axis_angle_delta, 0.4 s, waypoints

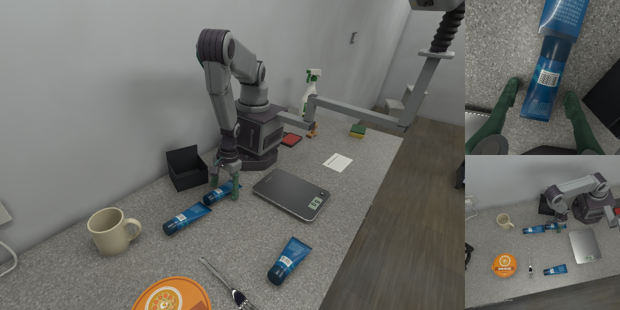R 244 79 19, 10 -1 -100, -1 -100 1, 80. Camera 682 477 539, -64 -54 -54, -65 76 2

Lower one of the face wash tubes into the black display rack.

position: 0.0 0.0 0.0; gripper: 1.7
